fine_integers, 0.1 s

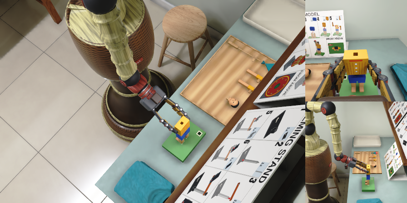R 577 -48 204, 84 20 -51, 23 -97 0, 57. Base. Camera 1010 -303 1541, -39 16 -91, 59 80 -12
57677,-4774,20420,-26147,-3033,-14895,5682,0,0,0

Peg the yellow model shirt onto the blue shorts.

57672,-4849,19856,-26140,-3015,-14891,4730,8,11,0
